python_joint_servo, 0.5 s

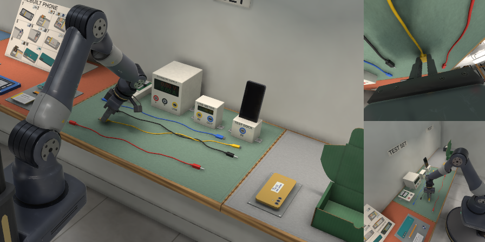R joints 9 43 89 33 62 -126, 499 43 25, -6 50 -86, -99 -14 0, 16. Torso joints 421. Base. Camera -783 -755 910, 80 31 -51, 39 -92 7
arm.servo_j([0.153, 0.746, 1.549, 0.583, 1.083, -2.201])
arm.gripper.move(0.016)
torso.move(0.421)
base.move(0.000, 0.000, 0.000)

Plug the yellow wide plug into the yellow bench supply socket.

arm.servo_j([0.188, 0.586, 1.594, 0.612, 1.060, -1.937])
arm.gripper.move(0.000)
